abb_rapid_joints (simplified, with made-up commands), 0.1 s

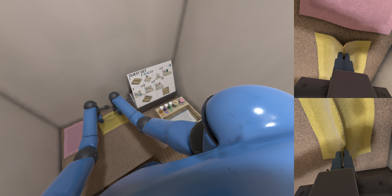R joints -16 35 57 0 -93 -73, 616 -62 72, 0 0 -100, 100 -1 0, 8. L joints -12 33 61 0 -93 102, 617 102 71, 0 0 -100, 100 -1 0, 4. Torso joints 751. Base. Camera 97 -37 851, 55 -31 -78, -49 -87 0
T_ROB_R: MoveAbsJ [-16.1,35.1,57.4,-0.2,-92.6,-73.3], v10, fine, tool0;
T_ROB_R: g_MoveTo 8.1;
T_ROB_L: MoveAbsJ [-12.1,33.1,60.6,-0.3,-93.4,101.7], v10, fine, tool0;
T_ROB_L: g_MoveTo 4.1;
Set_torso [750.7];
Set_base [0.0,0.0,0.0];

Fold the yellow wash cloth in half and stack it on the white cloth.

T_ROB_R: MoveAbsJ [-16.1,35.0,59.6,-0.3,-94.9,-73.3], v100, fine, tool0;
T_ROB_R: g_MoveTo 7.7;
T_ROB_L: MoveAbsJ [-12.1,32.8,63.1,-0.4,-95.9,101.7], v100, fine, tool0;
T_ROB_L: g_MoveTo 1.2;
Set_base [0.1,0.0,0.0];
